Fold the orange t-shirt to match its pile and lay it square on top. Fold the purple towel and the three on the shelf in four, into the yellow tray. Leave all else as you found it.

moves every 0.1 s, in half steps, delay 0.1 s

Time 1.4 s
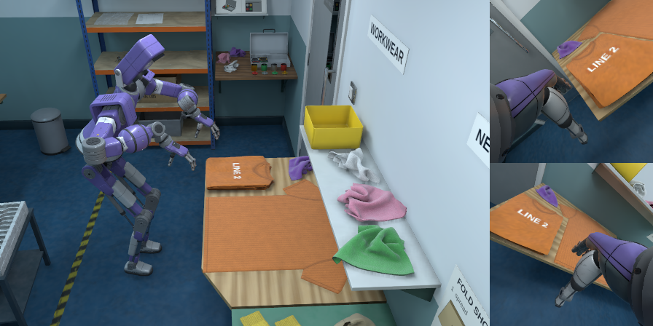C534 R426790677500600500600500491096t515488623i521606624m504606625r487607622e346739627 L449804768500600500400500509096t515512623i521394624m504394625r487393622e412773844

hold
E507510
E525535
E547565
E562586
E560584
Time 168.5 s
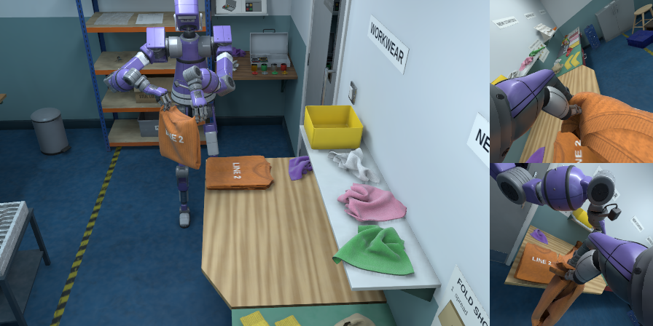C534 R404745739533594489589465471001t513534625i522550625m509551626r487546621e324738802 L446745707505599487466514593000t523465625i522447626m504453625r487453621e474737790

B497538464
B497540463
B497541462
B497540462
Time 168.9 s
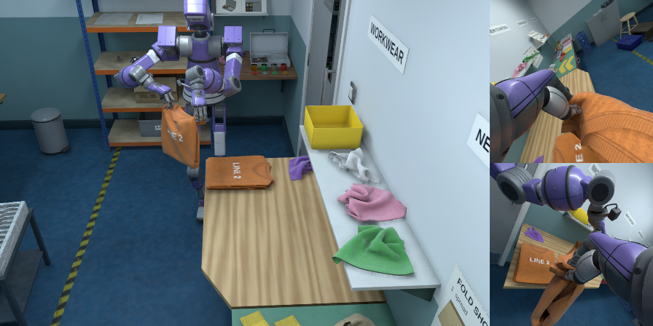C534 R408745745531594485585465461001t513534625i522550625m509551626r487546621e334738815 L446745708503599486477514596000t524465625i522447626m504453625r487453621e482737787

B497541461
B496540461
Lt498457476 B496540462
B497538465
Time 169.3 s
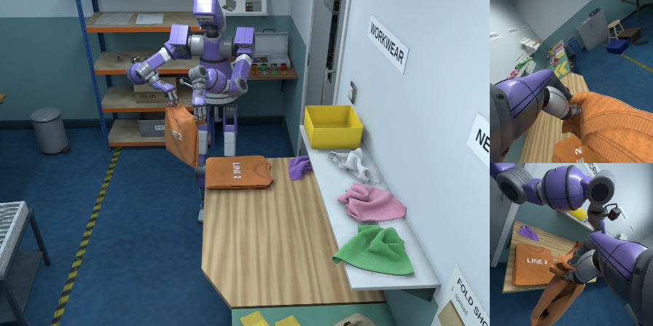C534 R412745750529594482580465452001t513534625i522550625m509551626r487546621e347738828 L445745709502599486488514598000t524465625i522447626m504453625r487453621e491737784

B497537466
B497535467
B497533468
B498530471
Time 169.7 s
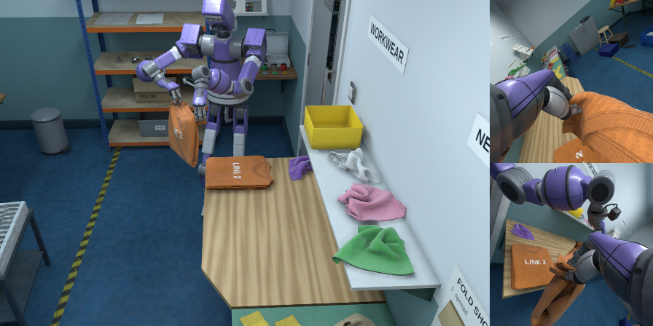C534 R416745754528594479575465444001t513534625i522550625m509551626r487546621e359738838 L445745710500599486498514599000t524465625i522447626m504454624r487453621e498737780

B498527474
B498525476
B498522480
B498518483
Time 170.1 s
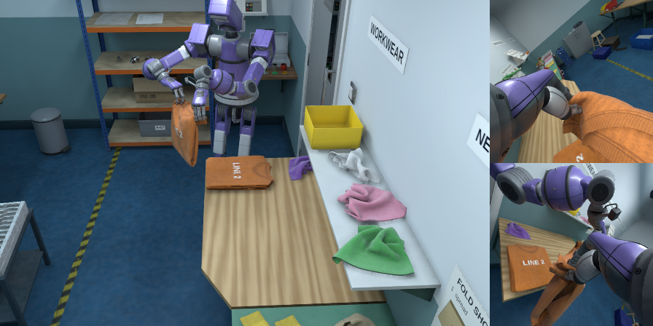C534 R420745757526594477571465438001t513535625i522550625m509551626r487546621e370738845 L445745710499599486506514599000t524465625i522447626m504454624r487453621e503737776

B498514486
B498510490
B499507494
hold
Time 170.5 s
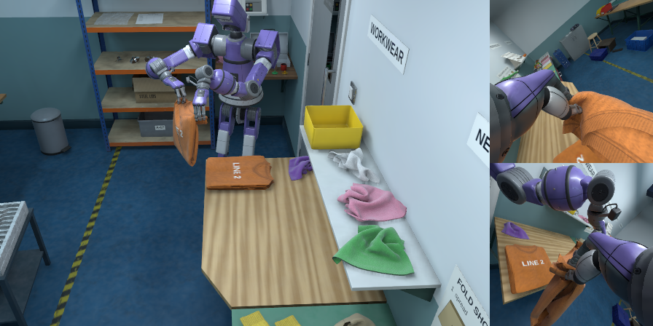C534 R421745758525594476569465436001t513535625i522550625m509551626r487546621e375738849 L445745711498599486509514599000t524465625i522447626m504454624r487453621e506737774

hold
hold
hold
hold
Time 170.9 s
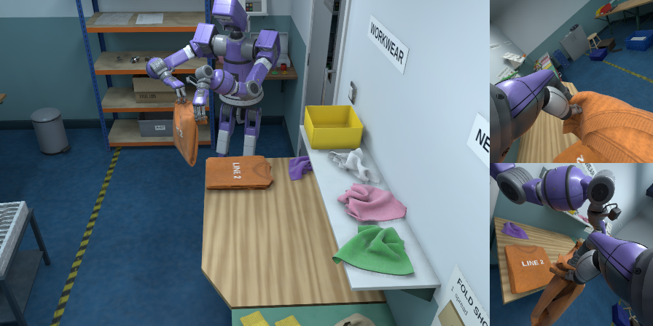C534 R421745758525594476568465436001t513535625i522550625m509551626r487546621e376738849 L445745711498599486509514599000t524465625i522447626m504454624r487453621e507737774

hold
hold
hold
hold
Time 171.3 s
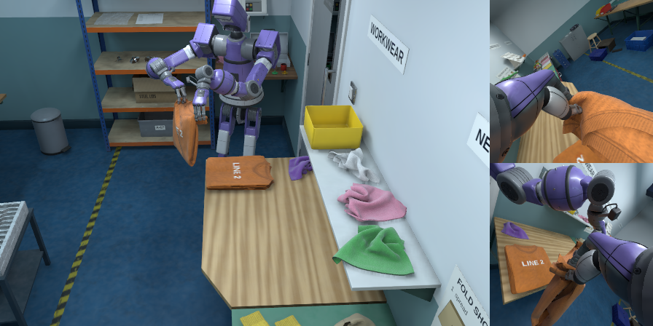C534 R422745758525594476568465436001t513535625i522550625m509551626r487546621e376738849 L446745711498599486509514599000t524465625i522447626m504454624r487453621e507737774

hold
hold
hold
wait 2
R510502499500502500500 L505502496500502500500
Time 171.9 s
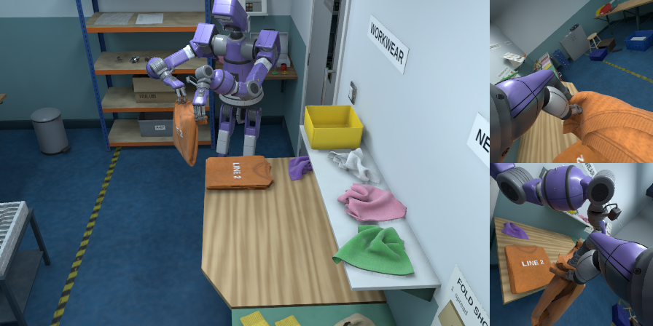C534 R421745758525594476568465436001t513535625i522550625m509551626r487546621e376738849 L445745711498599486509514599000t524465625i522447626m504454624r487453621e507737774

R522502496500506500500 L513502493500506500500
R532504495500508500500 L519504489500508500500
R538504495500510500500 L523504488500508500500
R545506495500512500500 L527506486500510500500
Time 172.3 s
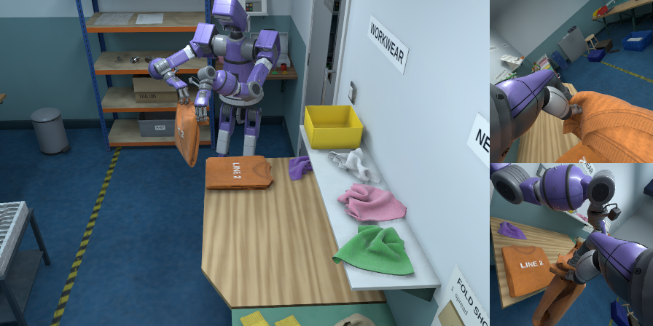C534 R426746758524594475566465433001t512535625i522550625m509551626r487546621e377738848 L448745709498599486513514598000t525464625i522447626m504454624r487453621e509738773

R547506494500512500500 L528508484500512500500
R554506491500514500500 L532508482500512500500
R558508490500514500500 L534508482500512500500e541502490
R562508491500516500500 L536508481501514502500e550496486
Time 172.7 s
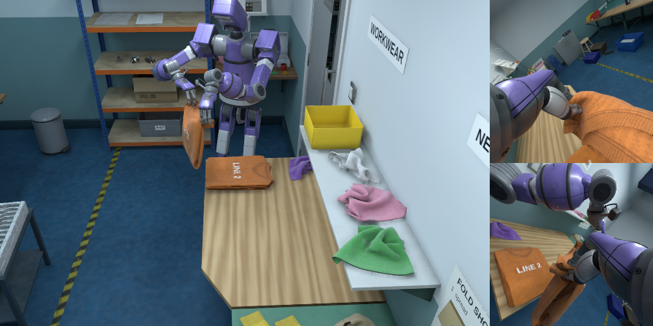C534 R437747756521594473559466427001t512534625i522549625m509551626r487546621e379740846 L454747706497599486521514597000t525464625i521447626m504454624r487453621e515740772

R562508491500516500500 L536508481501514502500e547498490
R564508490500516500500 L536508481500514500500e540502494
R562508489500516500500 L536510481500516500500
R562506489498516501500 L534508482500514500500
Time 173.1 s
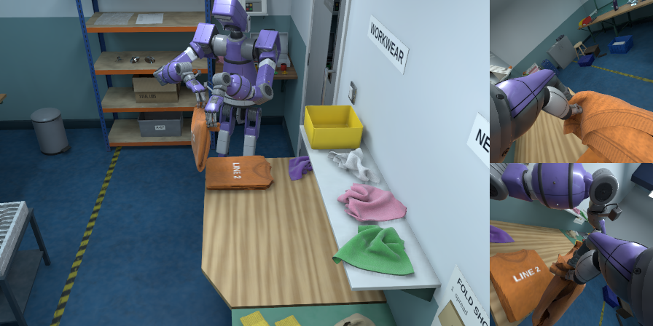C534 R449749754519594471550466421001t512535625i522549625m509551626r487546621e384744839 L461749702496599487531514594000t525464625i521447626m504454624r487453621e524740770

R562508489498514501500 L534508484500514500500
R556508491500514500500 L531508485500512500500
R552508490500512500500 L529506486501510502500
R545506490500510500500 L526506489501510502500
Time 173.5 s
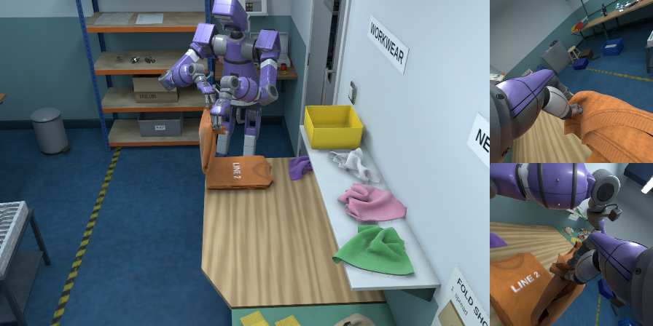C534 R461751751515594469542466416001t512535625i522549625m509551626r487546621e392748831 L468751698495599487540514591000t525464625i521447626m504455624r487453621e531741770

R542504492500510500500 L524506489500510500500
R536504494500510500500 L520504491500508500500
R528504494 L514502493500506500500
R516502497500504500500 L508502497
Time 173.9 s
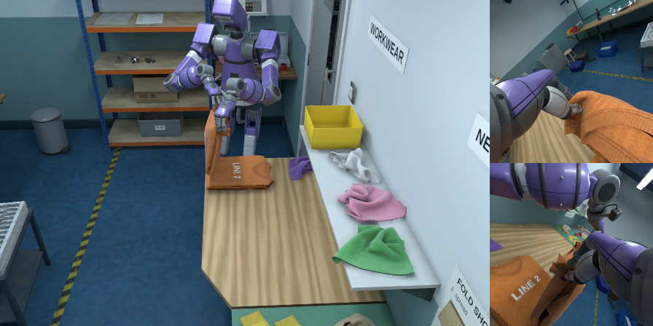C534 R470752749513594468536466413001t512535625i522549625m509551626r487546621e400750825 L473752696493599488546514588000t526464625i521447626m504455624r487453621e535741770

hold
L500500500
hold
hold
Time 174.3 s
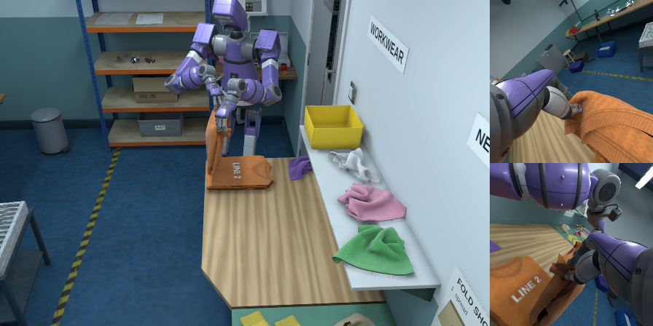C534 R471752749513594468535466413001t512535625i522549625m509551626r487546621e402751824 L473752696493599488546514587000t526464625i521447626m504455624r487453621e536741770

hold
hold
hold
hold
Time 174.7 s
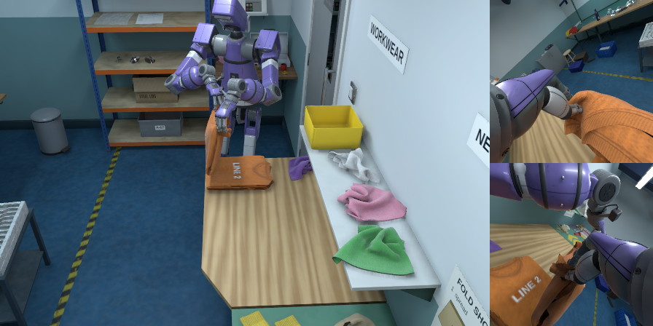C534 R471752749513594468535466413001t512535625i522549625m509551626r487546621e402751824 L473752696493599488546514587000t526464625i521447626m504455624r487453621e536741770

hold
hold
hold
hold
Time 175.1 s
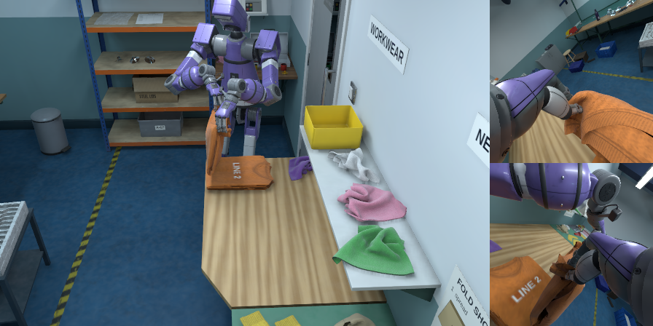C534 R471752749513594468535466413001t512535625i522549625m509551626r487546621e402751824 L473752696493599488546514587000t526464625i521447626m504455624r487453621e535741770

hold
hold
hold
R496506499 L496504499
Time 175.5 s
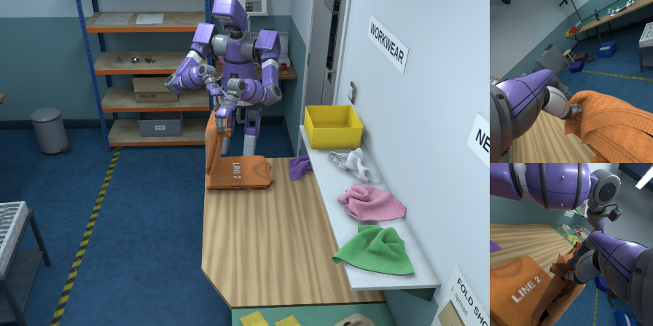C534 R471752749513594468535466413001t512535625i522549625m509551626r487546621e402751824 L473752696493599488546514587000t526464625i521447626m504455624r487453621e535741770

R489510500 L489510500
R487514500 L487514500
R487516500 L487516500
R489518500 L489518500
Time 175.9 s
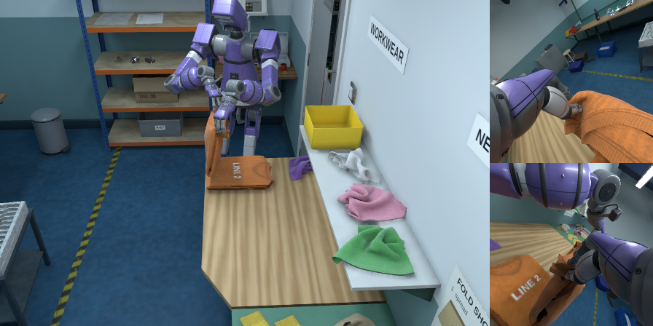C534 R469754749513594468535466413001t512535625i522549625m509551626r487546621e401752826 L471754696494599488546514588000t526464625i521447626m504455624r487453621e534742770

R489520500 L489520500
R492522501 L492520501
R494524500 L494522500
R496526501 L497524499
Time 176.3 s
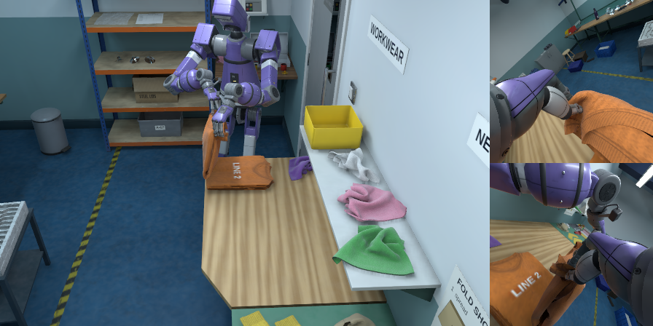C534 R467758749513594468535466413001t512535625i522549625m509551626r487546621e399753828 L470758696494599488546514587000t526464625i521447626m504455624r487453621e533743771

R500526500501500502500 L500526500
R508528499503500501500 L509530501502498499500
R519530500505500502500 L517532500
R530532500 L530532500502496499500
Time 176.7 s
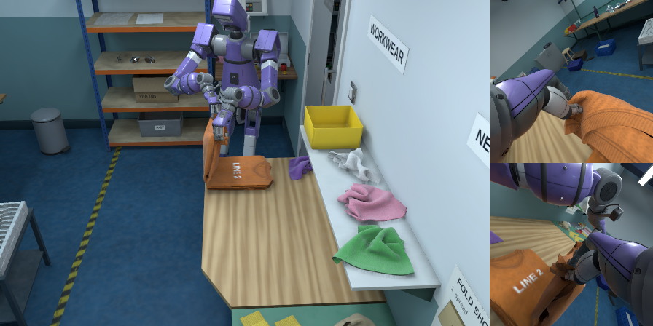C534 R468764749513594469535467412001t512535625i522549625m509551626r487546621e400756830 L470764696494599488546513588000t526464625i521447626m504455624r487453621e533746773

R540536500505500502500 L539536501
R549538502505500502500 L547536502502496499500
R554538502505500502500 L554538502
R554540502505500502500 L554540502502496499500
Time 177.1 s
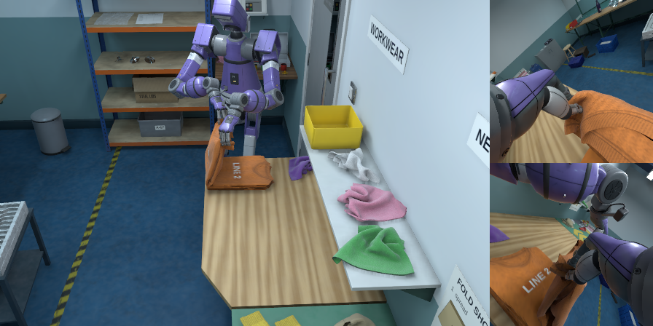C534 R476772749511596473536471411001t512535625i522549625m509551626r487546621e406759828 L479772696495599489543512589000t526464625i521447626m504455624r487453621e539750775

R554540502505500502500 L553542500504496499500
R551542501505500502500e538512487 L551542501504496499500
R549542502505500502500 L547544502504496499500
R545542501507500502500 L546544503504496499500
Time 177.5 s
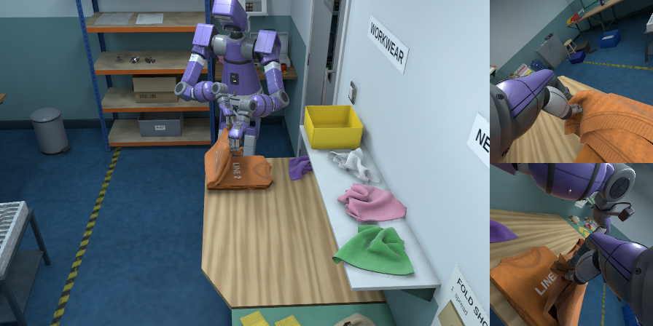C534 R487781749509597477536475410001t512535625i522549625m509551626r487546621e415762826 L490781697496600491541510591000t526464625i521447626m504455624r487453621e547753779

R546542503507500502500 L545542501504496499500
R546544503505500502500 L545544501506496498500
R547546502505500502500 L545546501506496498500
R542544500505500502500 L543544502503496497500
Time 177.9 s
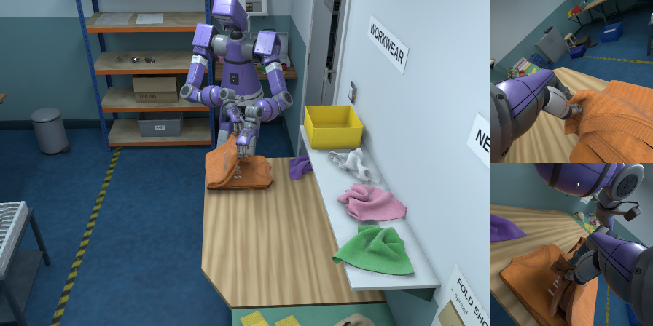C534 R497790750508598481537480409001t512534625i522549625m509551626r487546620e423765824 L499790697497600494539506592000t526464625i521447626m504455624r487453621e552756782

R543544502505500502500 L543546502503496497500
R539546503505500502500 L539546503504496499500
R539546503505500502500 L539546501504496499500
R534546501505500502500e533502497 L537546502504496499500
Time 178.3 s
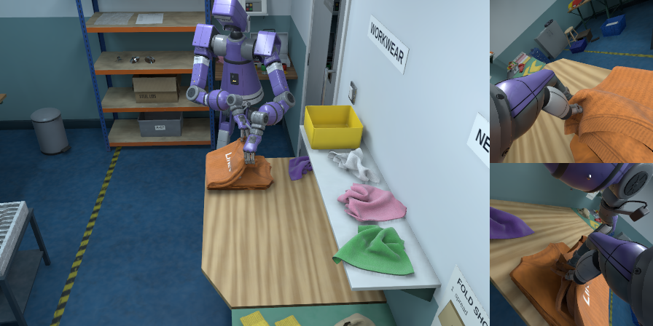C534 R505800750506599485537484409001t512534625i522549625m509551626r487545620e432767824 L508799698499600497536503593000t526464625i521447626m504455624r487453621e556758785

R535544502e526496491 L534546501504496499500
R530544502503500501500e519490487 L530546502504496499500
R529544503503500501500e517486483 L529546503504498499500
R525540499504500501500e517484481 L526540501504498499500
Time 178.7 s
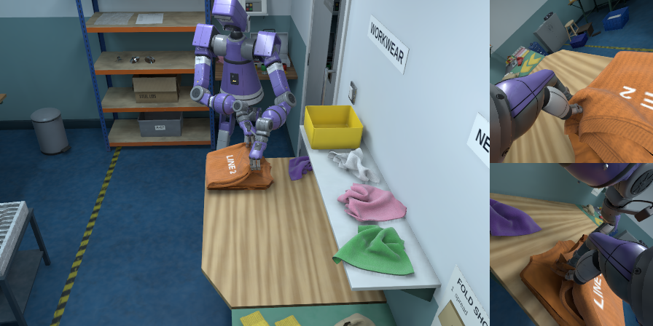C534 R512809751504599488538487408001t512534625i522549625m509551626r487545620e438766822 L514809698500600500534501594000t526464625i521447626m504455624r487453621e558759787

R523538500504500501500e517484481 L523538500504498499500
R519534500e515484482 L519534500504498499500
R517530500e513484483 L517530500
R513526502503500501500e512488487 L513526502502498499500
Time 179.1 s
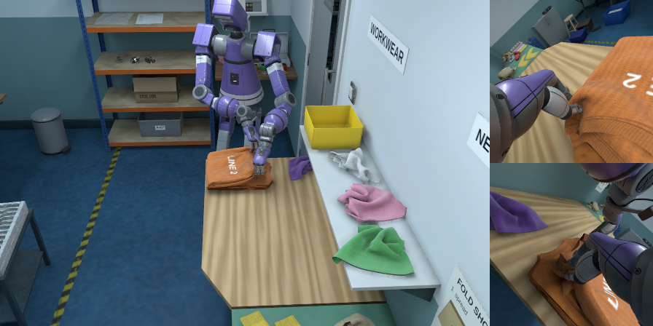C534 R517817751504599490538489408001t512534625i522549625m509551626r487545620e441763818 L519817698501600502532498595000t526464625i521447626m504455624r487453621e557760787

R511524502e514492491 L513526502504498499500
R511518500 L510520499
R508518499 L508516499502498499500
R507518502 L507516502502498499500
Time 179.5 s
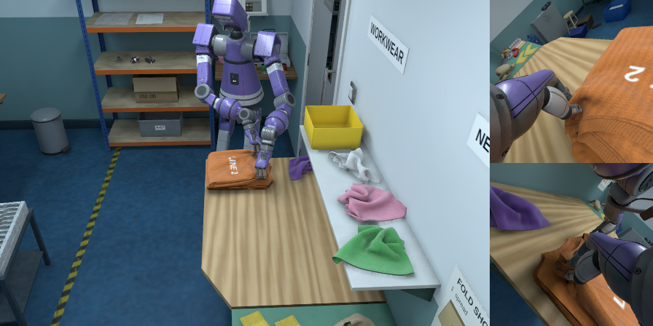C534 R519821751503600491538491408001t512534625i522549625m509551626r487545620e444761816 L522821698501600504532496595000t526464625i521447626m504455624r487453621e557760787

R504514501 L506514500
hold
R502504499
hold
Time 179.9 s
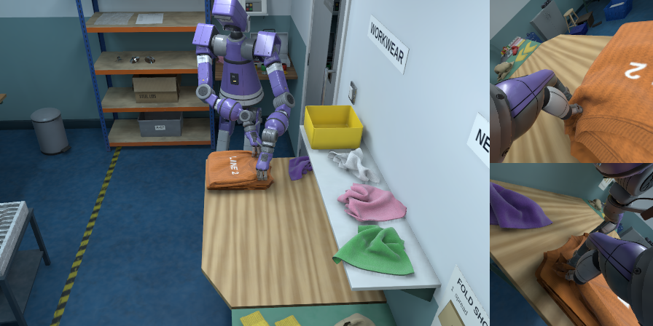C534 R520824751503600491538491408001t512534625i522549625m509551626r487545620e446762817 L523824698501600505531495595000t525464625i521447626m504455624r487453621e556760787

hold
L501500502502500499500
hold
hold
hold
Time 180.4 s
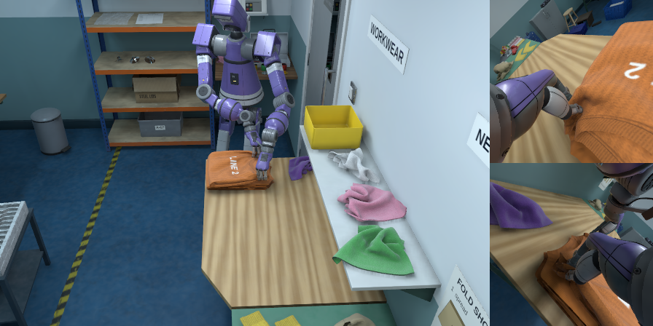C534 R520824751503600491538491408001t512534625i522549625m509551626r487545620e446762817 L523824698501600505531495595000t525464625i521447626m504455624r487453621e556760787

R500500500
L501502497
R504504501 L502504495
R508508499 L504506494
R511510500 L506508494
R511508500 L506508492
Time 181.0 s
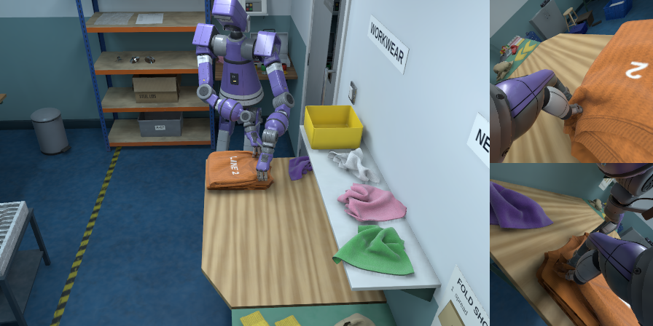C534 R521824751503600491538491408001t512534625i522549625m509551626r487545620e447762817 L523824697501600505531494595000t526464625i521447626m504455624r487453621e555760786

hold
hold
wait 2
R501504502t508542479i496476487r501498499 L501502497t496460479i496528486m501508495r500499501
R499504504t506526489i499493497m496498497r500507501 L501502496t493475489i498514493m500497499r499491502
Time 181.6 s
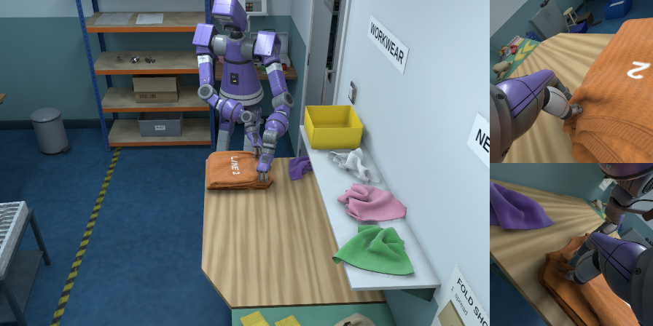C534 R522825751503600491538490408001t512534625i522549625m509551626r487545620e449762817 L524825697501600505531494595000t526464625i521447626m504455624r487453621e554759786

R500504506t503500498i501511500m495517502r499519502 L502500493t490501498i500491500m500485501r499479502
R498504507t503484500i500522501m498518500r499524502 L502500493t490517500i500480499m500475502r500479500
R498502507t503481500i499524499m498520499r501519500 L499500492t490520500i501480499m500478501r501481499
R498500505t501484501i498521498m498517499r502515499 L500500494t494519500i500485498m500483500r501491498
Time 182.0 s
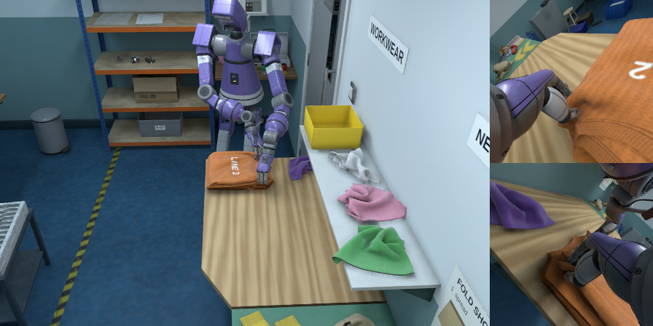C534 R522825752503600491538491408021t515528624i522564626m505565626r487566622e448763818 L524825696501600505531494595022t517472624i521434626m504435625r487432623e553759785

R497500503t500495500i498515498m498512499r502513498 L500498494t496512499i500495499m500493500r501495499
R497500503m499507499 L500498494t498506499i500501500m500498500
R498500505t500501500i500499501m500503500r499501500 Lt501498500r500499500
R498500505i501494501m501497501r499496501 L499500496t502495501i500501500
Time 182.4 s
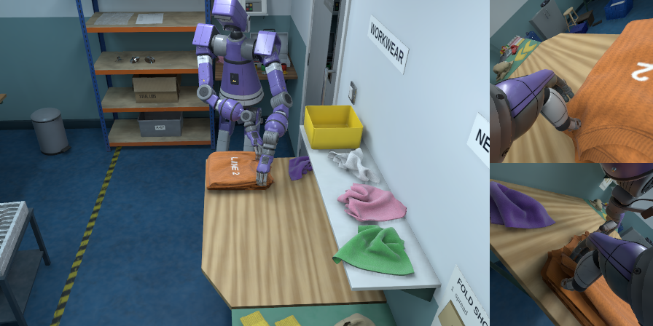C534 R521825753503600491538491408047t515519624i520582624m503580624r489580620e447763818 L524825694501600505531494595046t513486623i521425625m504425625r488425621e552758784

R498500505i501493501m501495501 L500500494t502495501
R498500505m501495501r500497501 L500500494
R498500507 L500500494
Rm500498500 L498498494
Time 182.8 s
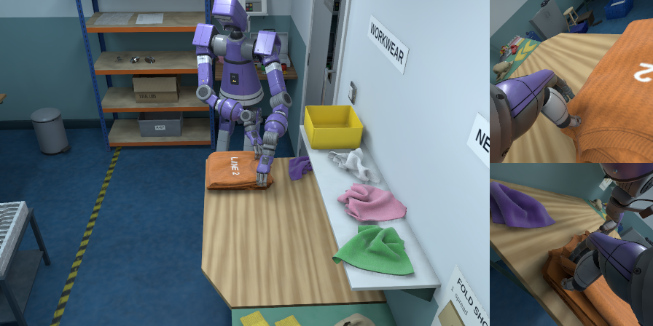C534 R521825754503600491538491408041t515519624i521575625m504576625r488575622e446764819 L524825693501600505531494595041t514481624i521426625m504425625r487425621e551757783

hold
R501500502
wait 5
L503500501
hold
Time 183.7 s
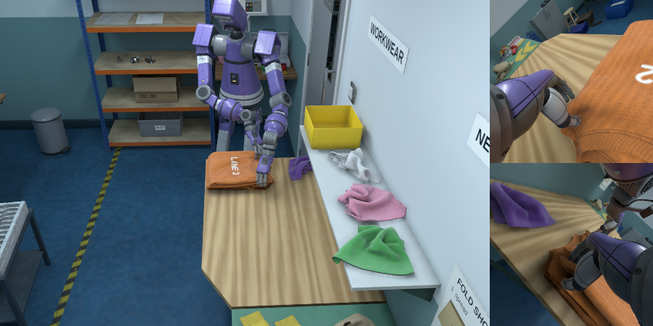C534 R521825755503600491538491408040t515519624i521575625m504575625r488575622e445764819 L523824693501600505531495595041t515481624i521426625m504425625r487425621e550757782

R500500500
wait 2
R500498500 L500498500
R500496500 L499496498498500501500
R500494500 L499494498
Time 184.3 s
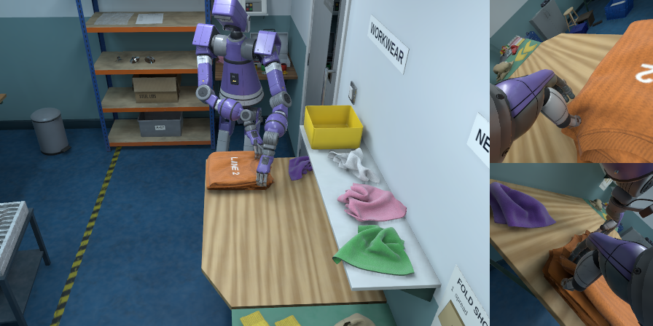C534 R521825755503600491538491408040t515519624i521575625m504575625r488575622e445764819 L524824693501600505531495595041t515481624i521426625m504425625r487425621e551757782

R499492503 L499492498498500501500
R499492503 L499490498
R499490503 L501490497498500501500
R499490503 L501490496
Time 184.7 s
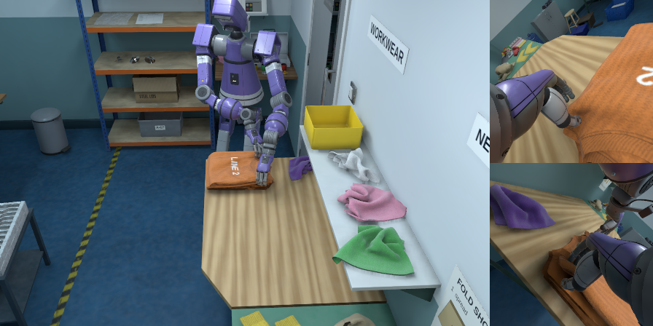C534 R521823755503600491538491408040t515519624i521574625m504574625r488575622e445764819 L523823692501600504531496595041t515481624i521426625m504425625r487425621e551757783

R499488503 L501490496498500501500
R499488503 L499488498496500501500
R499486504 L502488499
R499484504e493492492 L501486497498500501500
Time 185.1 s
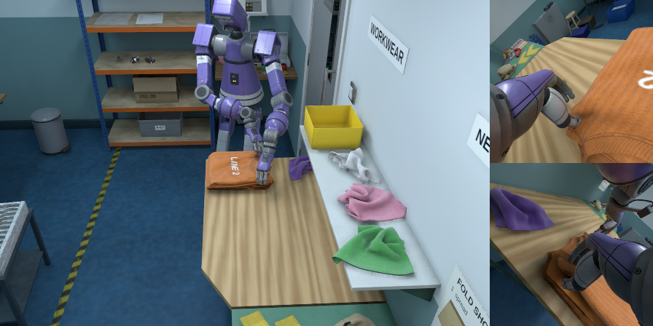C534 R520821756503600491538491408040t515519624i521574625m504574625r488575622e444764819 L523820691500600502531498595041t515481624i521426625m504425625r487425621e552757783

R498484505 L501484497498500501500
R496482506500502500500 L499484498496502501500
R491480510 L501484502496502501500
R481476511497502499500 L504482501496504501500
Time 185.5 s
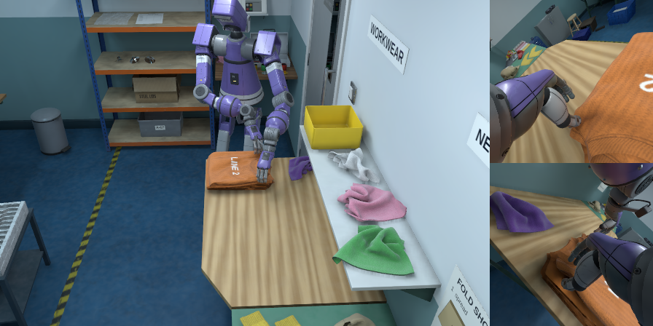C534 R520817757503600491537491408040t515519624i521574625m504574625r488575622e442763818 L524817691500600500531500595040t515481624i521426625m504425625r487425621e554757784

R469474513495504498500 L507480502496506501500
R452472515495504498500 L509478501494506502500
R440468517495504498500 L511478502494506502500
R428466517496504499500e425496516 L518478502496506501500
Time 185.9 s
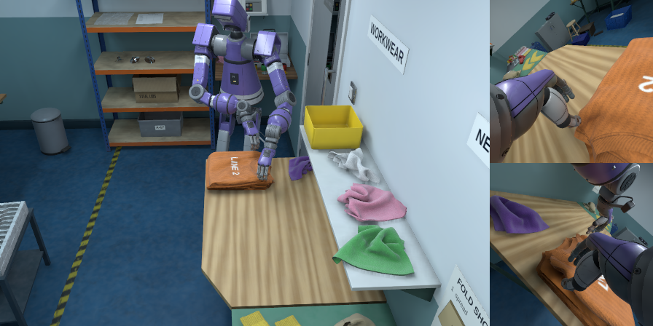C534 R514812760505599488535487407040t515519624i521574625m504574625r488575622e434764820 L525813691499600497535503594040t515481624i521426625m504425625r487425621e558757785

R423468517496504499500e423490517 L518480502496508501500
R414470516496504499500e417488523 L522480501496508501500
R414472514495504498500e418486531 L520480503497506503500e530490506
R411474513495504498500e421484534 L523480505497506503500
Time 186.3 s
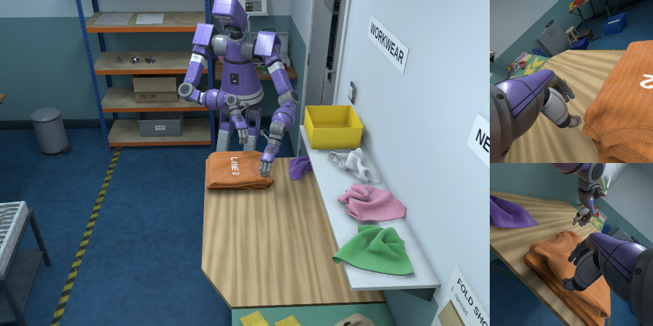C534 R498805763505599484532483407040t515519624i521574625m504574625r488575622e418762824 L528809691498600494539507592040t515481624i521426625m504425625r487425621e563756786

R413476507496504499500e425480535 L522480503494506502500
R418482504497502499500e432476535 L524484502494506502500
R425484499497500499500e439474532 L522486503496506501500
R426486495497498499500e442470529 L525486506499506503500
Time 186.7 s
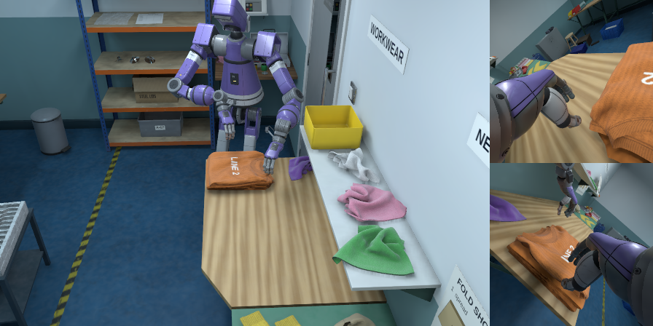C534 R480800765506598481529480407040t515519624i521574625m504574625r488575622e402758831 L533805692496599491543510590040t515481624i521426625m504425625r487425621e568755788

R426490490497498499500e446468528 L527488510499506503500
R429490485497498499500 L529486511496506501500
R430490482498496501500 L527486511
R434492481498496501500 L528490513499504503500
